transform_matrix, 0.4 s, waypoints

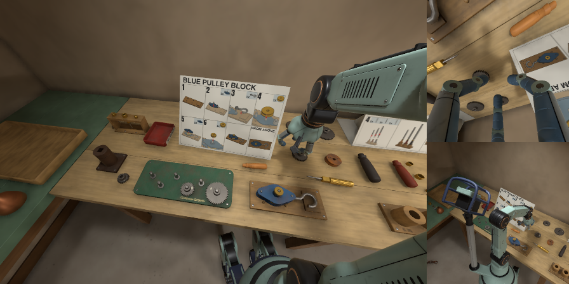R 347 -155 125, 18 -14 -97, 96 23 15, 40, tips 0 -28 146, 24 14 147, -25 14 147. Base. Camera 66 196 557, 62 -12 -78, -19 -98 0
matrix: -0.206 0.961 0.184 0.347 0.963 0.233 -0.136 -0.155 -0.174 0.149 -0.973 0.125; gripper: 0.040; thumb: 0.000 -0.028 0.146; index: 0.024 0.014 0.147; middle: -0.025 0.014 0.147
base: 0.000 0.000 0.000

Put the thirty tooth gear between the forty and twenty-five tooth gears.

matrix: -0.221 0.975 -0.003 0.360 0.975 0.221 0.000 -0.252 0.001 -0.003 -1.000 0.058; index: 0.024 0.015 0.146
